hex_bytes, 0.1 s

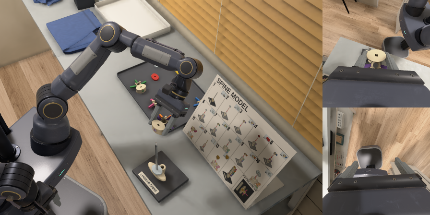R -341 939 388, 0 100 0, -53 0 -85, 110. L -15 925 702, -46 74 -48, -72 0 69, 53. Base. Camera 1981, 0 76 65, 100 1 0

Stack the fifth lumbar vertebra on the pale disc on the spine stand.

8008008008008008000007F87B67FB7CA80983F91E800800800
